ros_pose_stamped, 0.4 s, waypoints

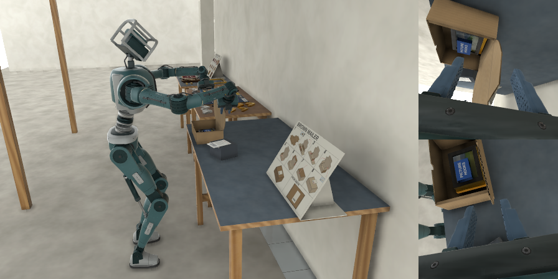R 547 -191 1041, -1 65 -76, 100 0 -1, 34. L 509 236 1028, 9 -63 -77, 99 12 2, 67. Base. Camera 196 -2062 1567, 13 93 -34, 99 -14 -2
right_pose: {position: {x: 0.5466, y: -0.1912, z: 1.0408}, orientation: {x: -0.665, y: -0.661, z: -0.242, w: 0.248}}
right_gripper: {position: 0.0344}
left_pose: {position: {x: 0.5093, y: 0.2362, z: 1.0276}, orientation: {x: 0.629, y: 0.701, z: -0.217, w: 0.257}}
left_gripper: {position: 0.0667}
base: {forward: 0.0000, left: 0.0000, turn_left: 0.000}

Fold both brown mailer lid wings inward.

right_pose: {position: {x: 0.5467, y: -0.1917, z: 1.0406}, orientation: {x: -0.665, y: -0.661, z: -0.242, w: 0.249}}
left_pose: {position: {x: 0.5335, y: 0.2275, z: 1.0406}, orientation: {x: 0.639, y: 0.687, z: -0.236, w: 0.252}}
base: {forward: -0.0001, left: -0.0002, turn_left: 0.000}
